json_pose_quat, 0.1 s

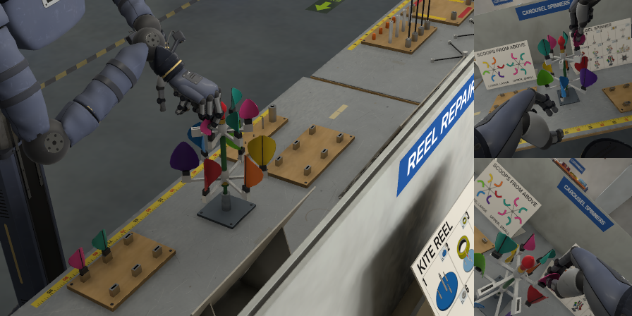R 441 29 302, 12 -1 -99, 99 -7 12, 0, tips 15 41 124, 24 51 125, 5 51 125, -10 43 56, -22 42 51. L 257 218 209, -4 -42 -91, -100 9 0, 33, tips 15 -23 125, 23 -70 125, 6 -71 125, -10 -41 66, -22 -39 60. Base. Camera 983 -1290 1139, -29 78 -55, 95 31 -5
{"right": {"position": [0.441, 0.029, 0.302], "rotation": [0.041, 0.732, 0.679, 0.040], "gripper": 0.000, "thumb": [0.015, 0.041, 0.124], "index": [0.024, 0.051, 0.125], "middle": [0.005, 0.051, 0.125], "ring": [-0.010, 0.043, 0.056], "little": [-0.022, 0.042, 0.051]}, "left": {"position": [0.257, 0.218, 0.209], "rotation": [0.158, 0.658, -0.721, 0.147], "gripper": 0.033, "thumb": [0.015, -0.023, 0.125], "index": [0.023, -0.070, 0.125], "middle": [0.006, -0.071, 0.125], "ring": [-0.010, -0.041, 0.066], "little": [-0.022, -0.039, 0.060]}, "base": [0.000, 0.000, 0.000]}

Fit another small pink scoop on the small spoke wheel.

{"right": {"position": [0.450, 0.030, 0.302], "rotation": [0.034, 0.677, 0.734, 0.045], "thumb": [0.018, 0.056, 0.118], "index": [0.022, 0.043, 0.122], "middle": [0.006, 0.044, 0.122], "ring": [-0.011, 0.043, 0.056]}, "left": {"position": [0.258, 0.218, 0.209], "middle": [0.006, -0.071, 0.126], "little": [-0.021, -0.039, 0.060]}}
